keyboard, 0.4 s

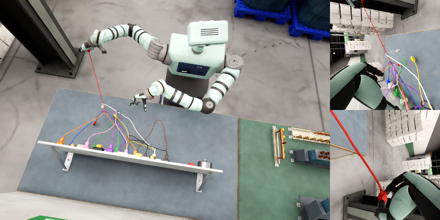R -451 1028 807, -18 87 47, -93 0 -36, 6, tips 14 27 91, 15 53 91, 5 38 53. L -104 1038 406, -22 77 -60, 94 0 -35, 61, tips 13 10 103, 13 -89 104, 5 -37 62. Base. Camera 1290, 6 93 35, 100 -6 0

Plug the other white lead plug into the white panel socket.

R> a7 r45 s13 x6 L> x1
